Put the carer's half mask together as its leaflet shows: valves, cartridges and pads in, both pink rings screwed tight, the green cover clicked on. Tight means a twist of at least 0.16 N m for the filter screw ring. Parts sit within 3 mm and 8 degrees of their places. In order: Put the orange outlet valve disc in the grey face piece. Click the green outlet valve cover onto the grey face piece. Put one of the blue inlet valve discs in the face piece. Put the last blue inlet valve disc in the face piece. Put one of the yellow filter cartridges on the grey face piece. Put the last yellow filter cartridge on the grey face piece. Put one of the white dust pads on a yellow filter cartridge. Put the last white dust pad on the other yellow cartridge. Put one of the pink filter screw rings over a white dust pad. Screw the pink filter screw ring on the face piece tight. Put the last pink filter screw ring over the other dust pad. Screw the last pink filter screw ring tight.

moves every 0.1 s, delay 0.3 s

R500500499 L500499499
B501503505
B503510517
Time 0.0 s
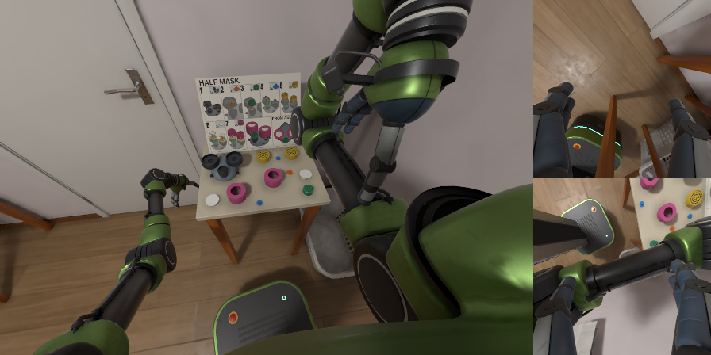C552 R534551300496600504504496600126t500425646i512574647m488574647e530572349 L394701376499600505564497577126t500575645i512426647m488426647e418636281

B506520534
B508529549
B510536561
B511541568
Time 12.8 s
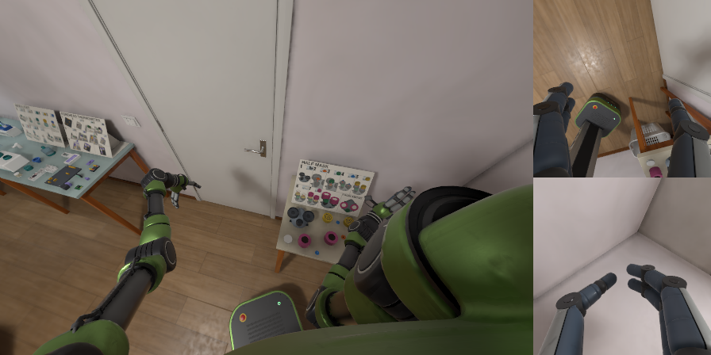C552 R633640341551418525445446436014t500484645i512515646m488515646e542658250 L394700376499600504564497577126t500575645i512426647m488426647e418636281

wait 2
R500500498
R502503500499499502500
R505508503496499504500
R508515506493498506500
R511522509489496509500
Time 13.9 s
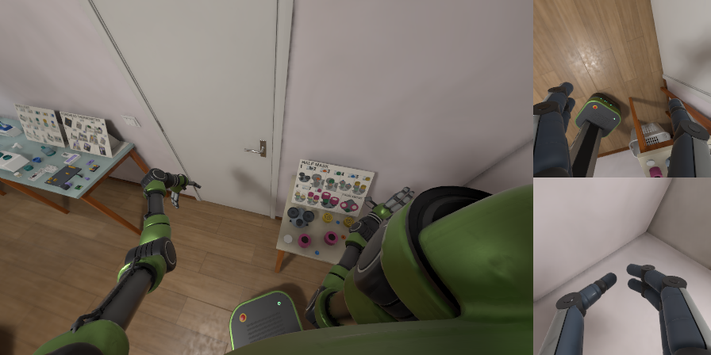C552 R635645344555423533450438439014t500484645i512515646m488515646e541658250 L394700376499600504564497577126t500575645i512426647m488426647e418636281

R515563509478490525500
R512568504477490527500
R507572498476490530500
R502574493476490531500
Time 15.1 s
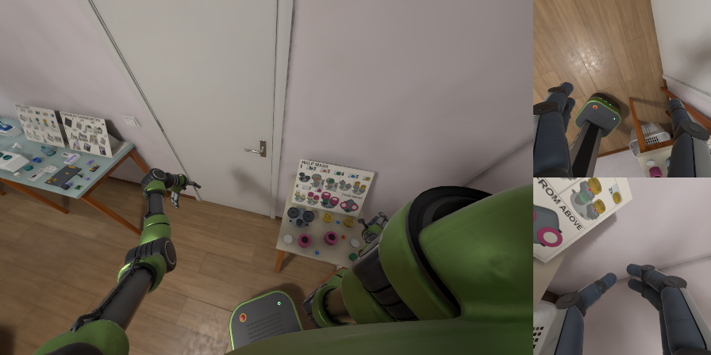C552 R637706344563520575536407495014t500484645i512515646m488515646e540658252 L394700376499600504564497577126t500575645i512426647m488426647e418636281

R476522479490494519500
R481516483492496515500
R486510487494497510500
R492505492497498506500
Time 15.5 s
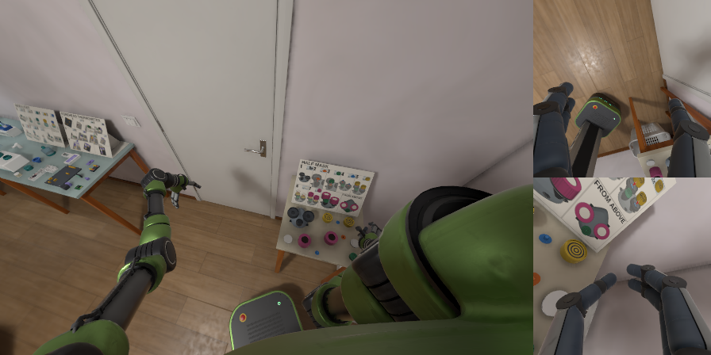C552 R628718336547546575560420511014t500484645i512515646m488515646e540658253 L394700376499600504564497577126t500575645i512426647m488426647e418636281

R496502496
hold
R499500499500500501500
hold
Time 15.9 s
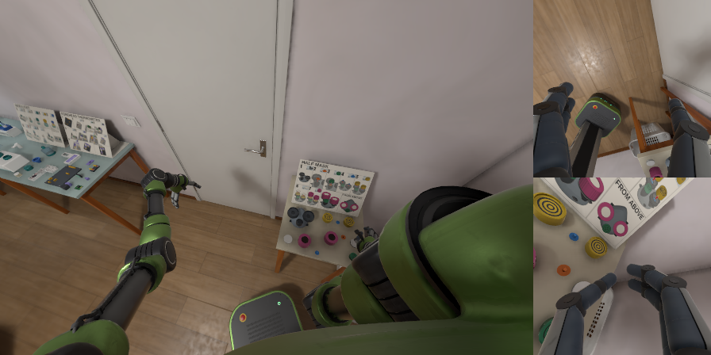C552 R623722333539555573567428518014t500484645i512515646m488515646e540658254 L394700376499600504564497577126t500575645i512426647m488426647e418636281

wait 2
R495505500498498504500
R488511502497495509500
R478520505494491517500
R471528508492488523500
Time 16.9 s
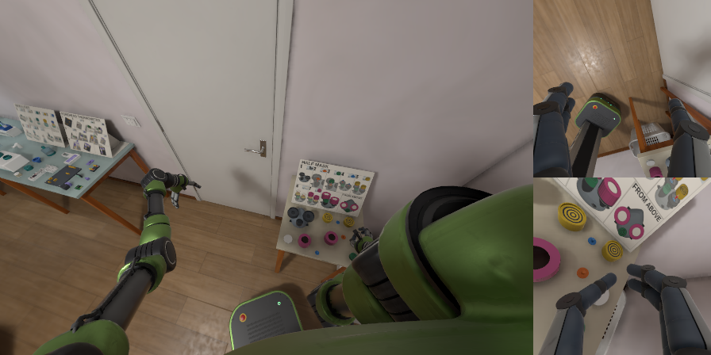C552 R616729335521566572577443529014t500484645i512515646m488515646e548658258 L394700376499600504564497577126t500575645i512426647m488426647e418636281

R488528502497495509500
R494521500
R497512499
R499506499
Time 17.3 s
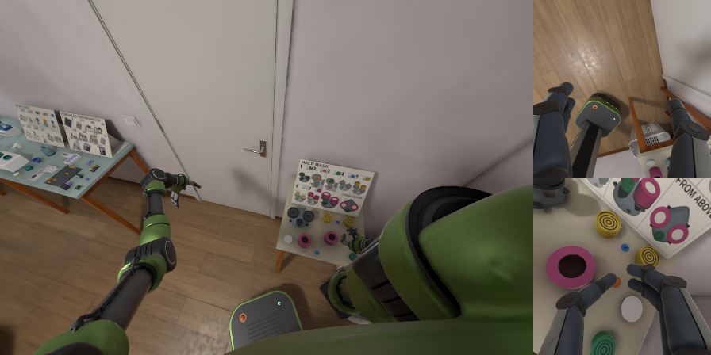C552 R608739337500572569583462541014t500484645i512515646m488515646e556658263 L394700376499600504564497577126t500575645i512426647m488426647e417636281

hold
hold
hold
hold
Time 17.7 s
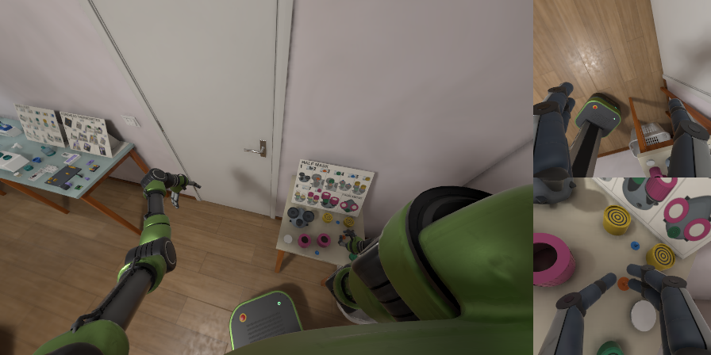C552 R606744337495573568584466543014t500484645i512515646m488515646e560657265 L394700376499600504564497577126t500575645i512426647m488426647e417636281

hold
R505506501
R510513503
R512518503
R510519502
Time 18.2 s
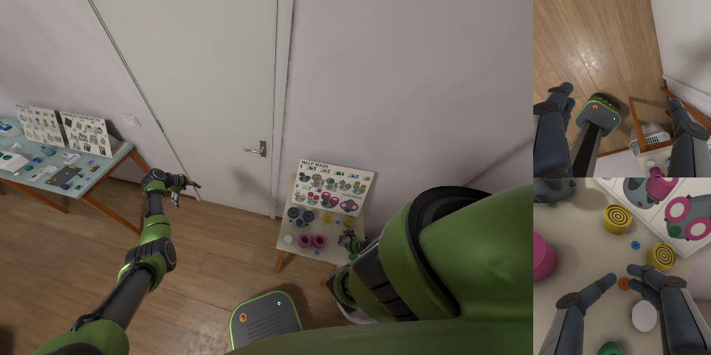C552 R607745337495573568584466543014t500484645i512515646m488515646e560657266 L394700376499600504564497577126t500575645i512426647m488426647e417636281

R506518501
R502515500
R500510499
hold
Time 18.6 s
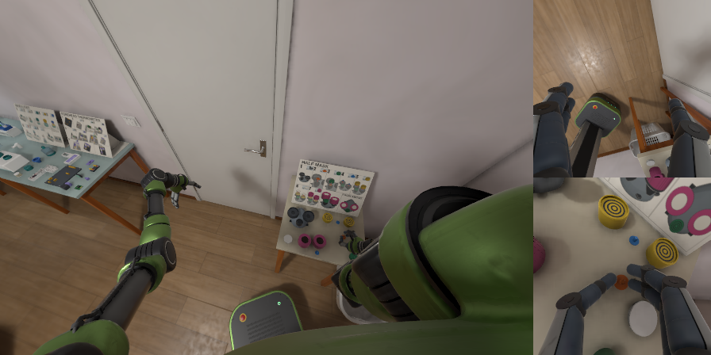C552 R610749338495573568584466543014t500484645i512515646m488515646e566656269 L394700376499600504564497577126t500575645i512426647m488426647e417636281

hold
hold
hold
Rt500502501i500497500m500497500
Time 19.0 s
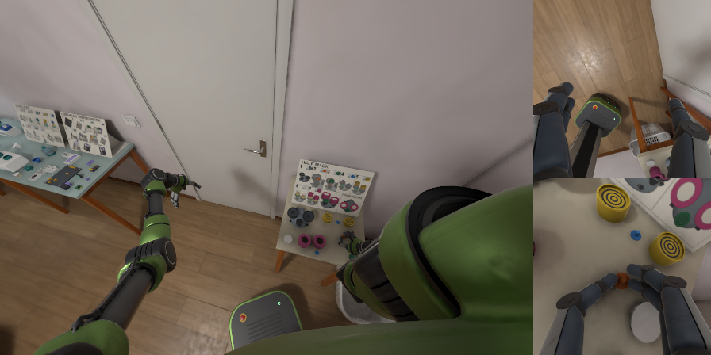C552 R610753339495573568584466543013t500485645i512515646m488515646e569655271 L394700376499600505564497577126t500575645i512426647m488426647e418636281

Rt500503501i500496500m500496500
R501501499t500503501i500496500m500496500
Rt500503501i500496500m500496500
Rt500498500i500496500m500500499
Rt500498500i500496500m500500499
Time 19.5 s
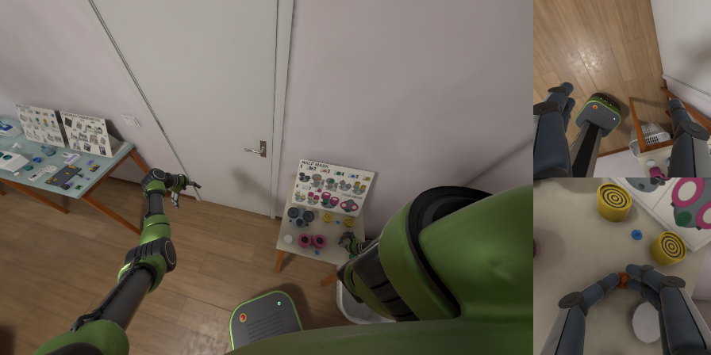C552 R610753338495573568584466543007t500489645i512512646m488513647e569655271 L394701376499600504564497577126t500575645i512426647m488426647e418636281

Ri500495500
Rt500499500i500501500
Rt500501500i500501500m500499500
R500499499
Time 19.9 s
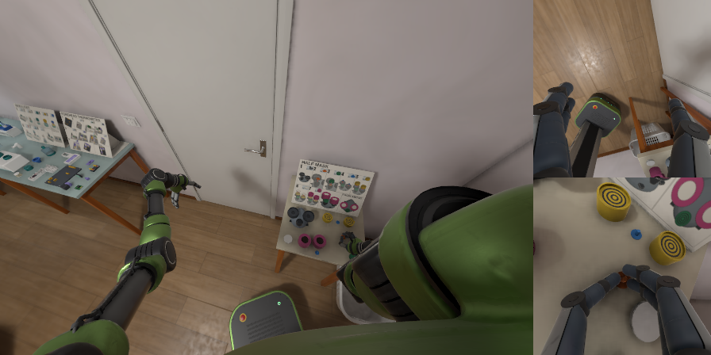C552 R610753338495573568584466543005t500489645i512508646m488513646e569655271 L394701376499600504564497577126t500575645i512426647m488426647e418636281

R499497500
R495491501500499500500
R487484503
R472479507
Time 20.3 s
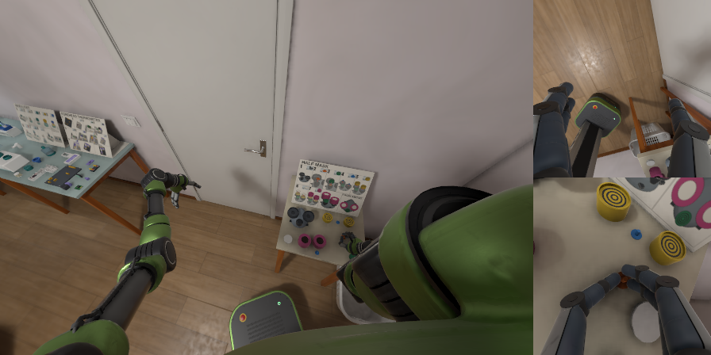C552 R610753338495573568584466543004t500489645i512508646m488514646e569655271 L394700376499600504564497577126t500575645i512426647m488426647e418636281

R456476511500498500500
R444475514
R438475516501497500500
R436476516
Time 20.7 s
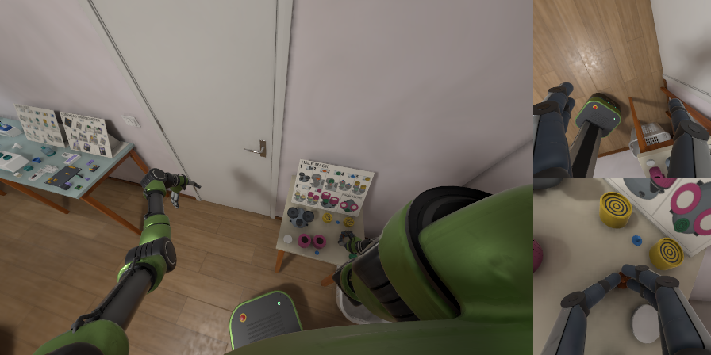C552 R607750339495573568583466543004t500489645i512508646m488513646e564656269 L394700376499600504564497577126t500575645i512426647m488426647e417636281

R436477517501497500500
R436477516
R436477516501497500500
R436477516501497501500
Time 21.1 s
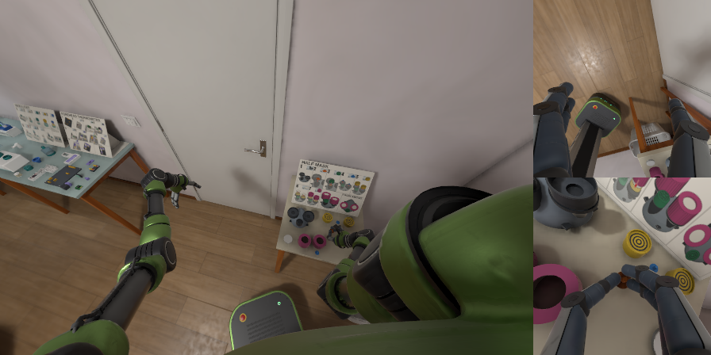C552 R587742345493574567582466546004t500489645i512508646m488513646e549658259 L394701376499600504564497577126t500575645i512426647m488426647e418636281

R437478516501497501500
R440480516501497501500
R445485514
R455495512501498501500
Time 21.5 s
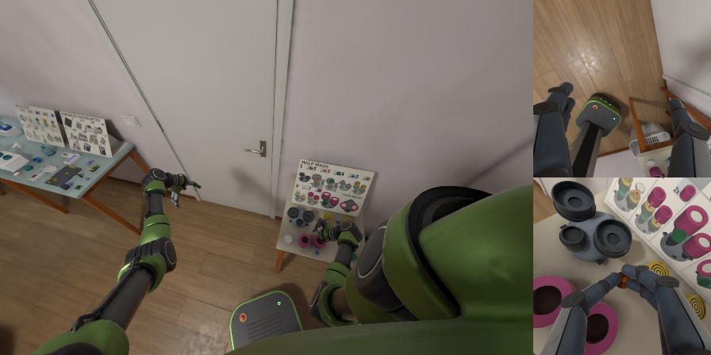C552 R569736350492574567581466547004t500489645i512508646m488513646e544658253 L394700376499600504564497577126t500575645i512426647m488426647e418636281

R467505508
R481512505
R491514502
R497511500500499500500
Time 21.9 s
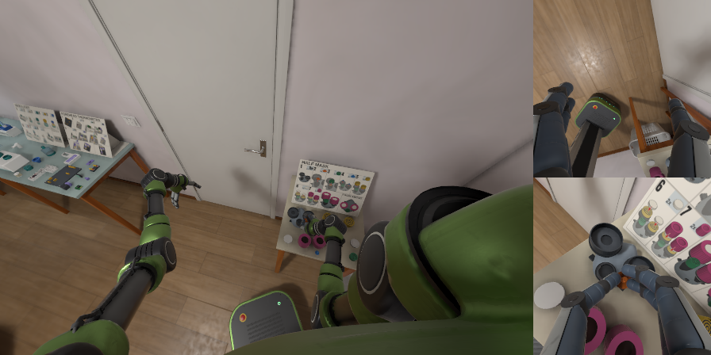C552 R552731355490574567580466549004t500489645i512508646m488513646e544658248 L394701376499600504564497577126t500575645i512426647m488426647e418636281

hold
hold
hold
hold
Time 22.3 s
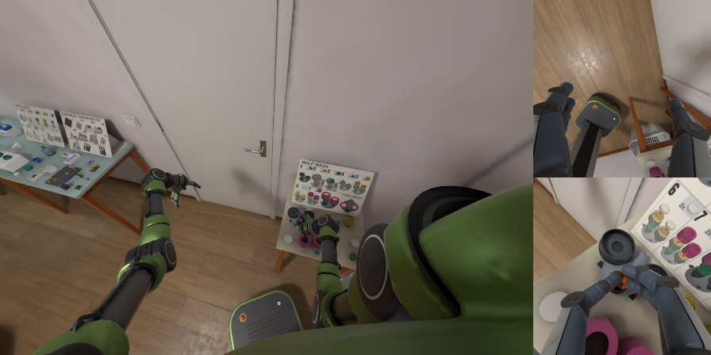C552 R547734357489573567580466550004t500489645i512508646m488513646e545658249 L394700376499600504564497577126t500575645i512426647m488426647e418636281

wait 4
R500500500
hold
hold
hold
R500503498
R499507498
R499509498
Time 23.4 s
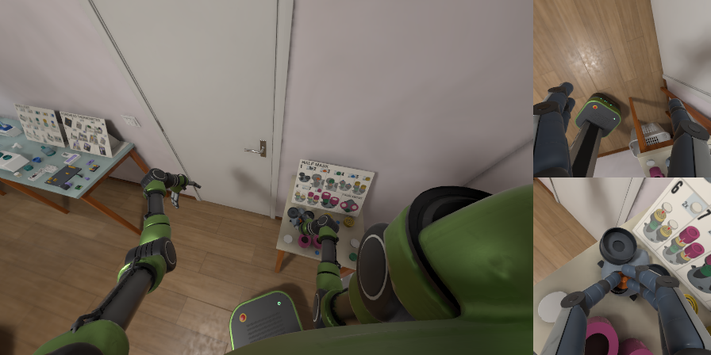C552 R547735357489573567579466550004t500489645i512508646m488513646e545658250 L394700376499600504564497577126t500575645i512426647m488426647e418636281

R499508498
R500505499
R500503499
hold
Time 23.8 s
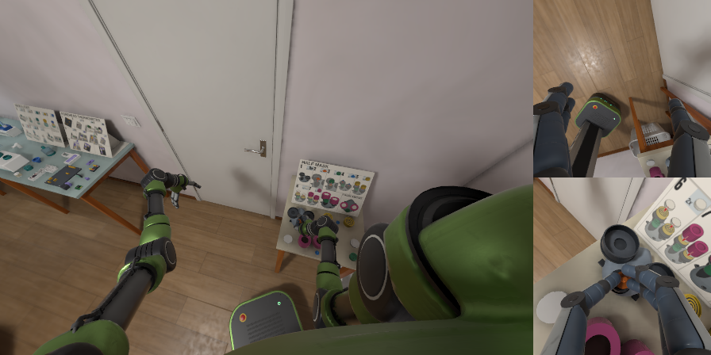C552 R547737357489573567579466550004t500489645i512508646m488513646e545658250 L394700376499600504564497577126t500575645i512426647m488426647e418636281

hold
hold
hold
hold
